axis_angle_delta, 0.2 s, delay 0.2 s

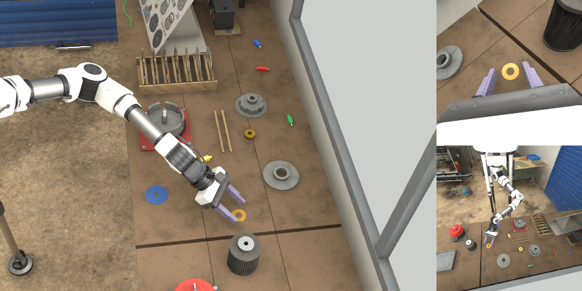R 915 -81 828, 71 -28 -65, -38 -92 -1, 55. Base. Camera 758 -1023 2274, 6 63 -78, 100 -2 6

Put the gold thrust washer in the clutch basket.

position: 0.6 -0.2 -1.6; rotation: -0.18 -0.62 0.76 0.1; gripper: 5.6
base: 0.0 0.0 0.0
